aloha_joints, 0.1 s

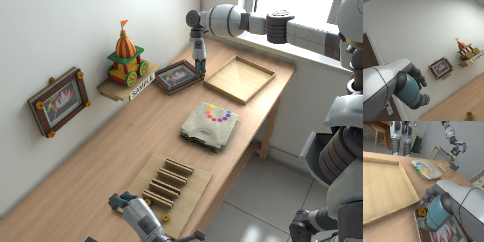R joints 93 35 -82 32 115 -97 -125, 796 -426 52, 0 0 -100, -49 87 0, 34, tips 22 31 153, 34 85 154, 9 85 154. L joints 122 112 -130 129 -81 -20 150, 533 472 247, 75 -15 -64, -63 13 -77, 24, tips 21 -35 153, 30 -80 155, 6 -80 155. Torso joints 490. Base. Camera 115 820 1112, 38 -60 -71, -85 -53 -1
[2.131, 1.961, -2.260, 2.249, -1.418, -0.348, 2.625, 0.21, 0.021, -0.035, 0.153, 0.030, -0.080, 0.155, 0.006, -0.080, 0.155, 1.620, 0.609, -1.427, 0.558, 2.001, -1.687, -2.177, 0.28, 0.022, 0.031, 0.153, 0.034, 0.085, 0.154, 0.009, 0.085, 0.154, 0.490, 0.000, 0.000, 0.000]

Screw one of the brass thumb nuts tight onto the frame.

[2.132, 1.962, -2.260, 2.249, -1.419, -0.347, 2.626, 0.20, 0.021, -0.035, 0.153, 0.030, -0.080, 0.154, 0.006, -0.080, 0.155, 1.625, 0.605, -1.427, 0.542, 1.999, -1.697, -2.174, 0.15, 0.022, 0.038, 0.153, 0.034, 0.078, 0.154, 0.009, 0.077, 0.154, 0.490, 0.000, 0.000, 0.000]
